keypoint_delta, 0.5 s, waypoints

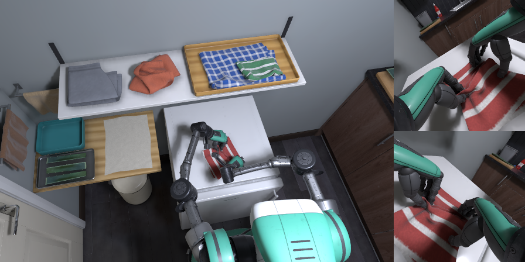R 228 1338 519, -12 97 22, 78 -4 62, 66, tips 15 6 124, 21 87 126, 4 87 125, -13 88 122, -28 89 109. L 179 1334 608, 10 98 -16, -98 7 -19, 2, tips 15 -32 125, 21 -48 125, 4 -50 125, -13 -47 121, -28 -49 109. Base. Camera 1360, 4 88 47, 100 -4 0

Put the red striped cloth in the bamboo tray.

R500503500508499507491500493t500507500i500495500m500493500r500494500l500493500 L500500500504500501495501499t501487496i499506498m500503499r500499500l500500500 B500500500
